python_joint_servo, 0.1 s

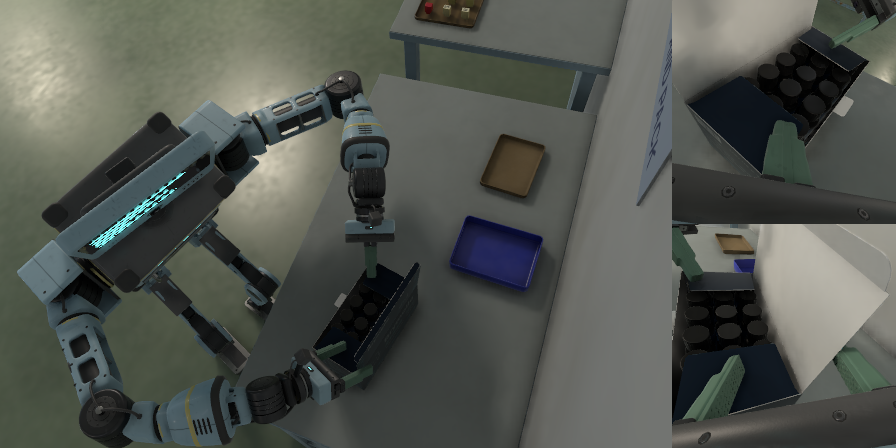R joints 129 23 -96 76 134 -30 111, 667 48 965, 28 86 -42, 91 -10 40, 85. L joints 119 71 -79 115 -79 42 -12, 564 232 946, 50 -65 -57, -79 -61 0, 0. Torso joints 301. Base. Camera 982 -113 2136, -41 28 -86, 75 65 -14
right.servo_j([2.254, 0.405, -1.668, 1.321, 2.344, -0.523, 1.929])
right.gripper.move(0.085)
left.servo_j([2.083, 1.235, -1.386, 2.002, -1.371, 0.737, -0.213])
left.gripper.move(0.000)
torso.move(0.301)
base.move(0.000, 0.000, 0.000)

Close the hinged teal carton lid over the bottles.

right.servo_j([2.298, 0.468, -1.721, 1.473, 2.302, -0.448, 2.017])
right.gripper.move(0.084)
left.servo_j([2.083, 1.236, -1.385, 2.002, -1.369, 0.738, -0.215])
